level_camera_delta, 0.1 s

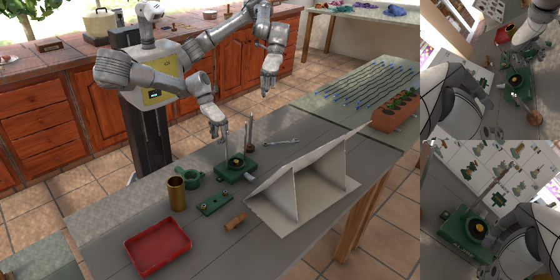R 12 645 946, -7 100 -5, 64 0 -77, 27, tips 15 29 134, 26 72 135, 7 72 135, -11 43 71. L 212 500 1065, 0 100 0, 34 0 94, 17, tips 15 -28 134, 17 -74 136, 7 -47 80, -11 -43 71. Base. Camera 765, -2 57 82, 100 3 0

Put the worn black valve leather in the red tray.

R524534489499499500499t500500500i500500500m500499500r500500501 L500500500500500500499t500500500i500500500m500501500r500500500
